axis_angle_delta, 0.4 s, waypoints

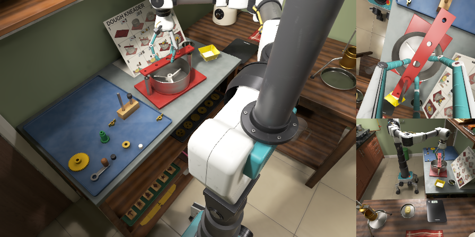R 562 -397 999, -7 4 -100, 98 -17 -7, 62, tips 0 -22 203, 37 26 200, -37 26 199. Base. Camera -73 263 1677, 43 -47 -78, -77 -63 -5

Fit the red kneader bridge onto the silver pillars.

position: 0.0 0.0 -0.2; rotation: 0.90 -0.18 0.40 0.1; gripper: 4.7; thumb: 0.0 1.2 -0.3; index: 0.0 -0.6 0.0; middle: 0.0 -0.6 0.0
base: 0.0 0.0 0.0
